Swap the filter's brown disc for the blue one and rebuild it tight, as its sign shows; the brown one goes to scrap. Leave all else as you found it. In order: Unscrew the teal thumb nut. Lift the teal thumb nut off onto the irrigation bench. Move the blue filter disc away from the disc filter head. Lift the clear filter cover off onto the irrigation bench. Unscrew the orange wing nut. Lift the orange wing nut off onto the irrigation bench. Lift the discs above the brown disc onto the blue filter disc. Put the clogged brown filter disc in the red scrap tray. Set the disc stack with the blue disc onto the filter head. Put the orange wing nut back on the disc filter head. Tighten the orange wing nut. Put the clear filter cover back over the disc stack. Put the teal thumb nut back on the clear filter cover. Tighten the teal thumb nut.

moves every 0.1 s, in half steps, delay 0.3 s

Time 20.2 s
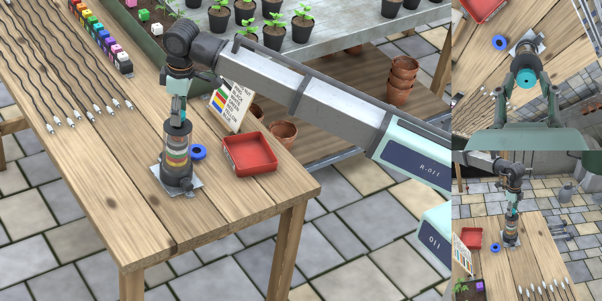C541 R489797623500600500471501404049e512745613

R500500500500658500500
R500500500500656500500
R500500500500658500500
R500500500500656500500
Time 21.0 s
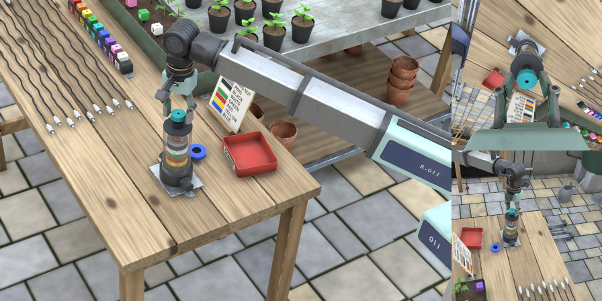C541 R489798623500600500413500549049e512745613

R500500500500548500460
R500500500500522500460
R500500500500506500460
R500500500500500500490
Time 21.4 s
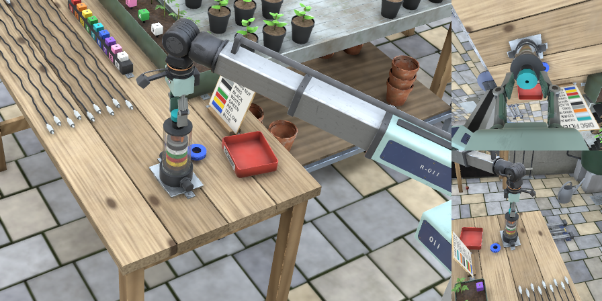C541 R489798623500600500468500595049e512745613

R500500500500500500490
R500500500500492500490
R500500500500454500500
R500500500500408500500
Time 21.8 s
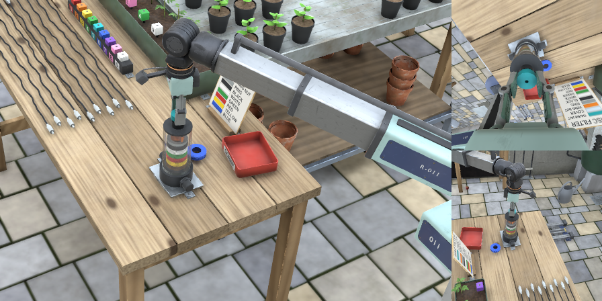C541 R489798623500600500477500597034e512745613

R500500500500372500500
R500500500500356500500
R500500500500352500500
R500500500500352500500
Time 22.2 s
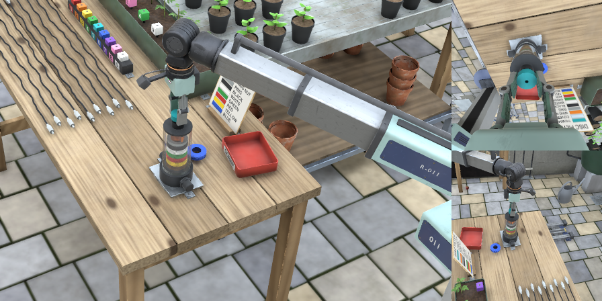C541 R489798623500600500450500586034e512745613

R500500500500352500500
R500498500500352500500
R500498500500350500500
R500498500500350500500
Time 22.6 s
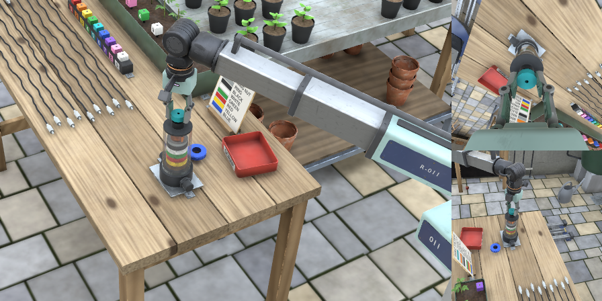C541 R489798623500600500402500521034e512745613

R500498500500350500500
R500498500500352500500
R500498500500352500500
R500498500500352500500
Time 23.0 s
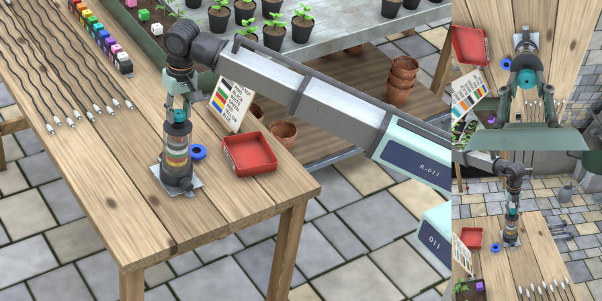C541 R489798623500600500420500440034e512745613

R500498500500352500500
R500498500500350500500
R499498498500350500500
R499498498500350500500
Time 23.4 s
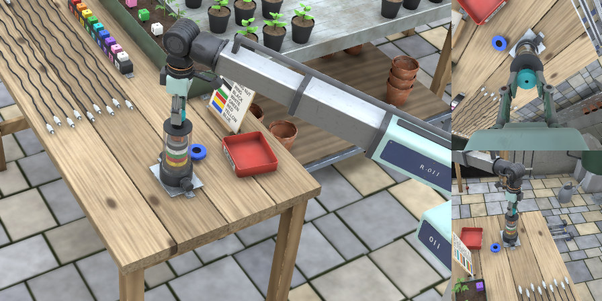C541 R489798623500600500491500400034e512745613

R499496498500352500500
R499496498500352500500
R499496498500352500500
R499496498500350500500
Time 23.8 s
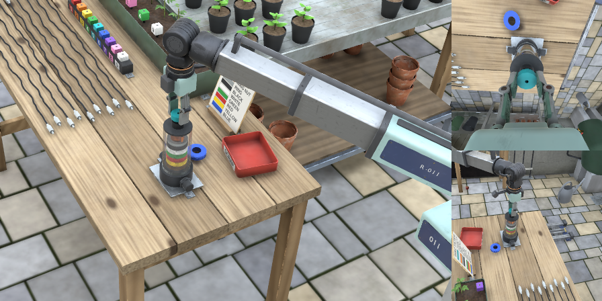C541 R489798623500600500569500427034e512745613

R499496498500350500500
R499496498500350500500
R499496498500352500500
R500496500500360500500
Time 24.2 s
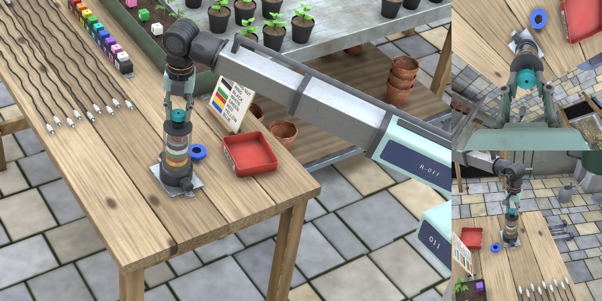C541 R489798623500600500600500503034e512745613

R500496500500398500500
hold
hold
R499496498500494500500
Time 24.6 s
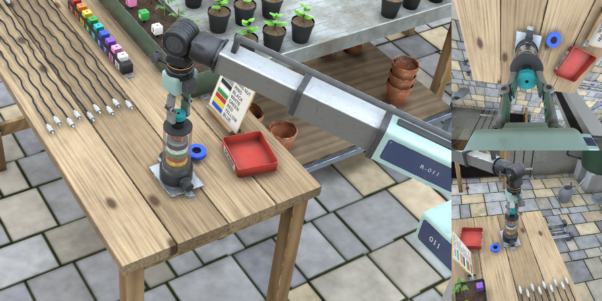C541 R489798623500600500566500575034e512745613

hold
hold
hold
R500496500500500500512
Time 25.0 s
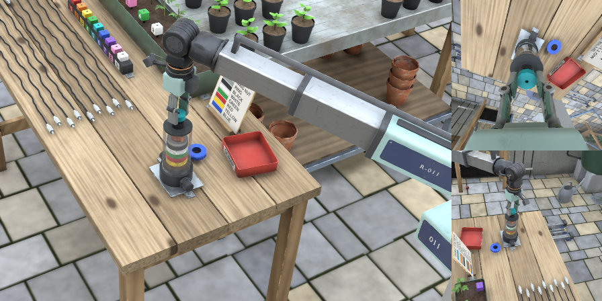C541 R489798623500600500553500585034e512745613

hold
hold
hold
hold
hold
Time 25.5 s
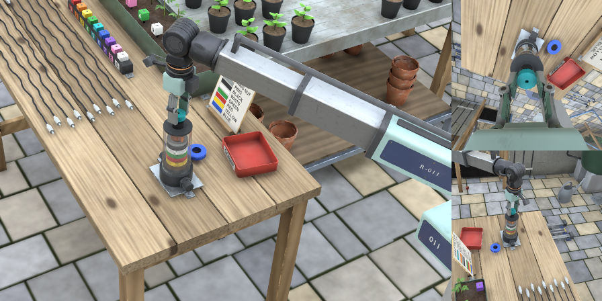C541 R489797623500600500553500585036e512745613

R502500499500528500503
R502500499500574500500
R500500500500620500500
R500502500500646500500
R500502500500654500500
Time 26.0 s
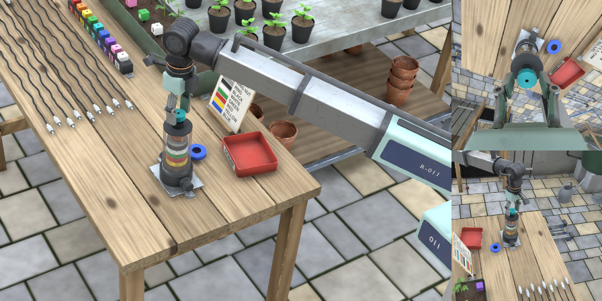C541 R489797623500600500555500584049e512744613

R500502500500656500500
R500500500500656500500
R500500500500658500500
R500500500500658500500
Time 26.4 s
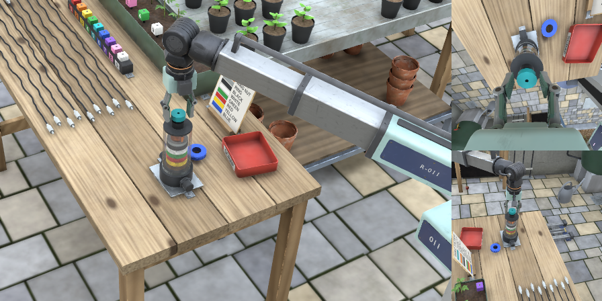C541 R489797623500600500597500526049e512745613

R500500500500658500500
R500500500500656500500
R500500500500656500500
R500500500500656500500
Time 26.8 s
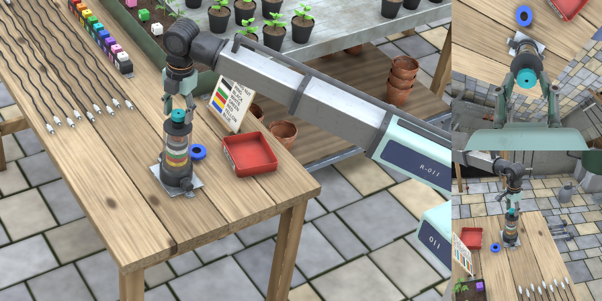C541 R489797623500600500581500441049e512745613

R500500500500658500500
R500502500500658500500
R500502500500658500500
R500502500500656500500
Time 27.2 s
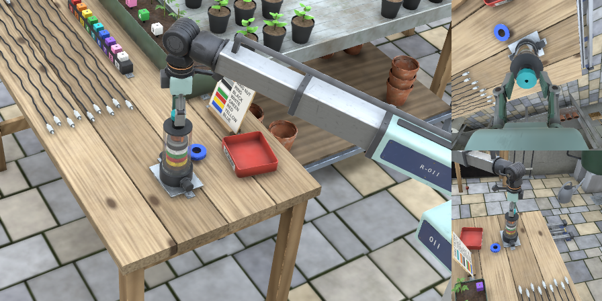C541 R489797623500600500505500400049e512745613

R500500500500656500500
R500500500500656500500
R500500500500658500500
R500500500500658500500
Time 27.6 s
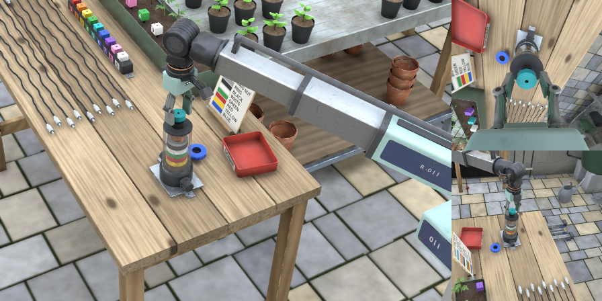C541 R489798623500600500425500434049e512745613

R500500500500658500500
R500500500500656500500
R500500500500656500500
R500500500501638502500
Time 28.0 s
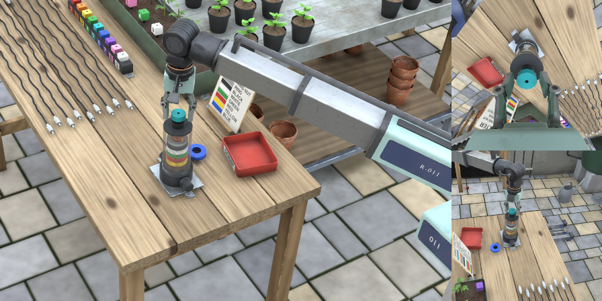C541 R489798623500600500401500517049e512745613

R500500500501606502500
R500500500501566502460
R500500500500534500460
R500500500500512500460
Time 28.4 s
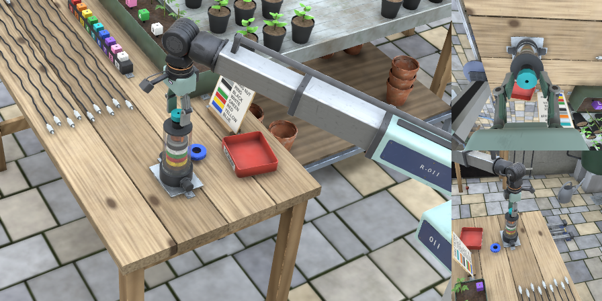C541 R489798623500600500450500587049e512745613

R500500500500502500460
R500500500500500500490
R500500500500500500490
R500500500500474500490
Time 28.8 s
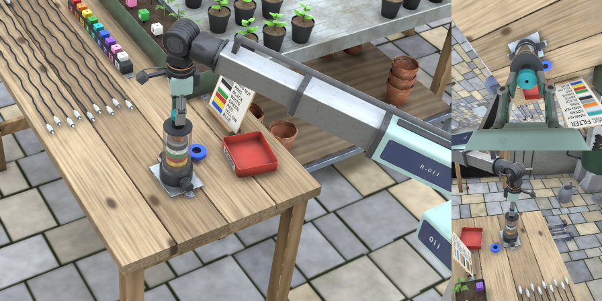C541 R489797623500600500477500597035e512745613

R500500500500430500500
R500500500500388500500
R500500500500362500500
R500500500500354500500
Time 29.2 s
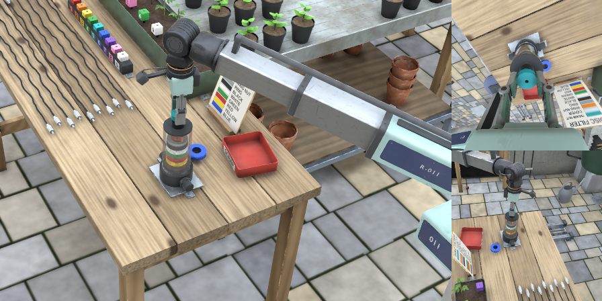C541 R489797623500600500471500596034e512745613

R500500500500352500500
R500500500500352500500
R500500500500352500500
R500500500502350499500
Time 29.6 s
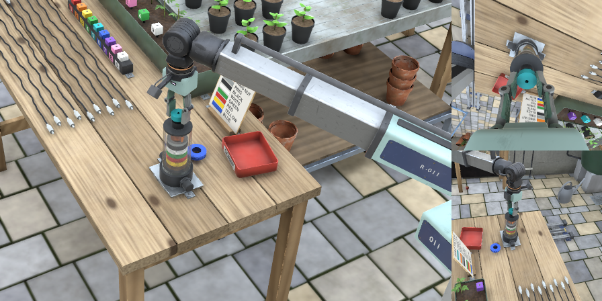C541 R489797623500600500413500550034e512745613

R500500500502350499500
R500498500502350499500
R500498500500352500500
R500498500502352499500
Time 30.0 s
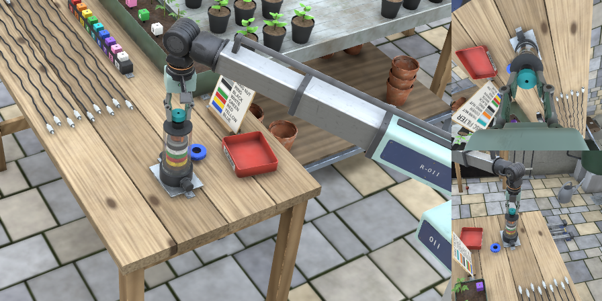C541 R489797623500600500405500469034e512745613

R500498500502352499500
R500498500500352500500
R500498500500350500500
R500498500500350500500
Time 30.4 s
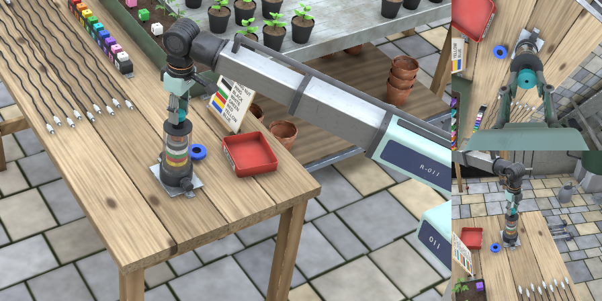C541 R489797623500600500460500408034e512745614

R499498498500350500500
R499498498501352502500
R499498498501352502500
R500498500500352500500
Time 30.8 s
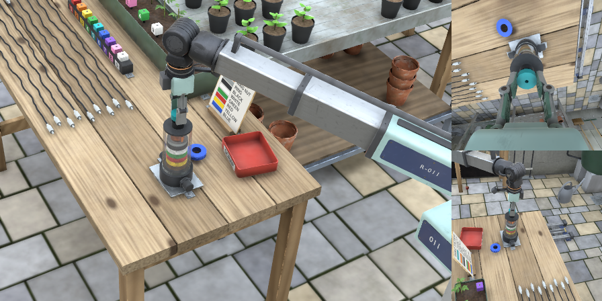C541 R489797623500600500543500410034e512745614

R500496500500350500500
R500496500500350500500
R500496500500352500500
R499496498500352500500
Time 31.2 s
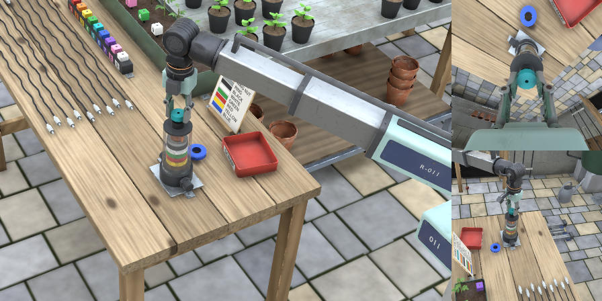C541 R489797623500600500596500472034e512745613

R499496498500352500500
R500496500500376500500
R500496500500420500500
hold
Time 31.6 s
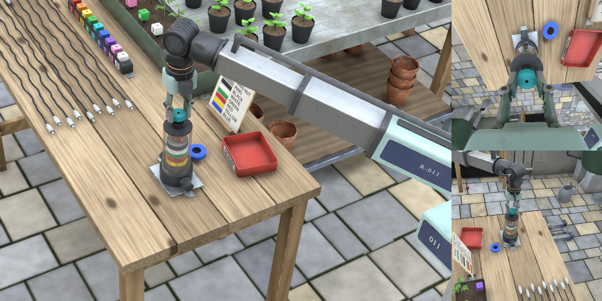C541 R489797623500600500590499544034e512745613

hold
hold
hold
R500496500500500500512
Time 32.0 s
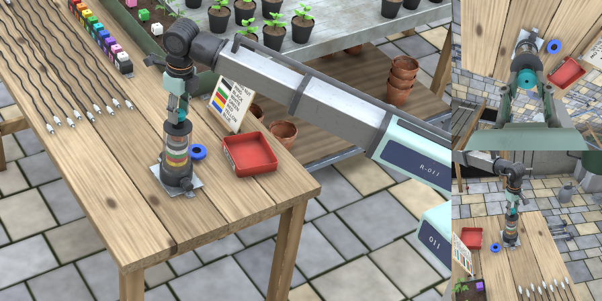C541 R489797623500600500553500585034e512745613

hold
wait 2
R500502500500508500500
R500502500500550500503
R502502499500598500500
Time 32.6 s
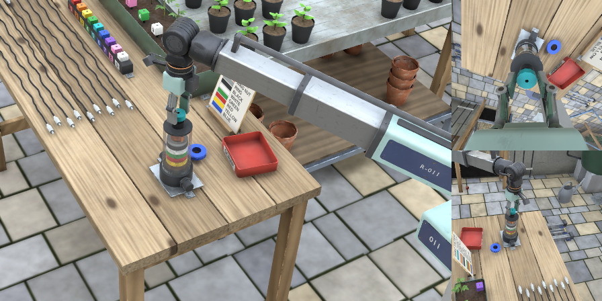C541 R489797623500600500553500585047e512744613

R502500499500636500500
R500500500500652500500
R500500500500656500500
R500500500500656500500
